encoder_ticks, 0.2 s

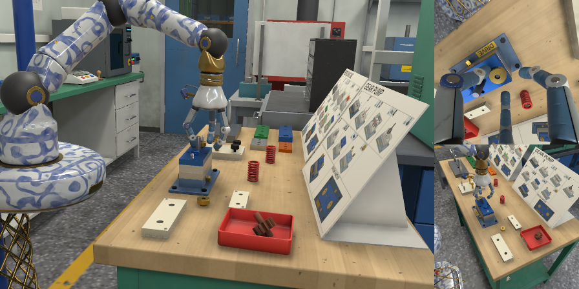R joints 111 -47 107 99 47 72 -54, 487 163 945, -2 0 -100, 79 61 -2, 51, tips 0 -37 148, 27 15 146, -29 14 146. Torso joints 497. Base. Camera 812 -839 1210, -28 93 -25, 95 29 4
3311,1513,3270,3179,2585,2868,1439,51,0,-37,148,27,15,146,-29,14,146,497,0,0,2048

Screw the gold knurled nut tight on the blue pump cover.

3297,1506,3274,3168,2593,2869,1461,48,0,-32,147,27,15,146,-28,15,146,497,0,0,2048
